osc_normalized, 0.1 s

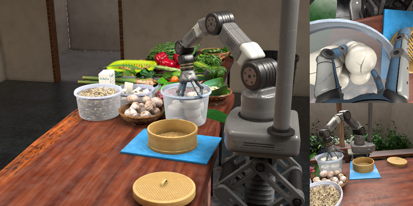R 323 -267 123, -18 22 -96, 78 63 0, 81, tips 0 -49 123, 94 0 111, 0 45 123, -94 0 111. Camera -26 1548 726, 26 -91 -32, -96 -27 -2

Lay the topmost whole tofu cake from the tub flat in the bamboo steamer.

[0.001, -0.001, -0.021, 0.000, 0.000, 0.000, -0.41, 0.000, 0.000, 0.000, 0.000, 0.000, 0.000, 0.000, 0.000, 0.000, 0.000, 0.000, 0.000]
